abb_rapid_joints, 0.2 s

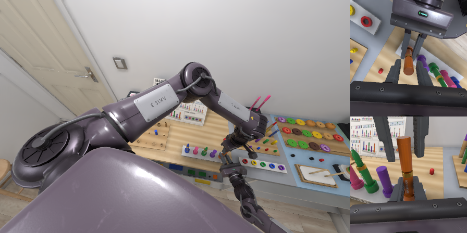R joints 32 40 -102 78 42 9 -124, 481 -66 65, 71 67 -21, 69 -73 0, 18. L joints 92 -11 -127 67 -56 16 -135, 481 -67 133, -1 0 -100, -80 60 1, 31. Torso joints 888. Base. Head 34 53. Camera 119 40 771, 50 34 -80, 55 -83 0
T_ROB_R: MoveAbsJ [32.2,40.0,-101.9,78.3,41.8,8.9,-123.8], vmax, fine, tool0;
T_ROB_R: g_MoveTo 17.7;
T_ROB_L: MoveAbsJ [91.8,-10.7,-127.0,66.5,-55.8,16.2,-135.1], vmax, fine, tool0;
T_ROB_L: g_MoveTo 31.4;
Set_torso [887.7];
Set_base [0.0,0.0,0.0];
Set_head [33.6,52.8];

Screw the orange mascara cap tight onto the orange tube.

T_ROB_R: MoveAbsJ [32.2,40.1,-101.9,78.4,41.9,8.8,-123.9], vmax, fine, tool0;
T_ROB_R: g_MoveTo 0.5;
T_ROB_L: MoveAbsJ [90.2,-9.9,-124.4,65.4,-58.2,14.4,-125.9], vmax, fine, tool0;
